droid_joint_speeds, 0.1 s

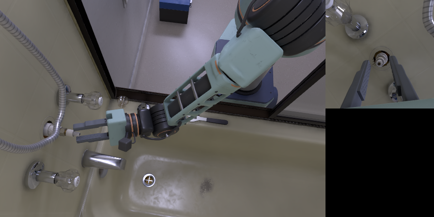R joints 23 90 -25 68 -130 67 -66, 590 -582 810, 37 -92 17, -43 0 90, 34. Torso joints 141. Camera 730 -337 1373, -40 -6 -92, -15 99 0

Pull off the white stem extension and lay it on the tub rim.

[0.05, 0.00, -0.02, -0.03, -0.04, -0.03, 0.01, 0.58, 0.000]
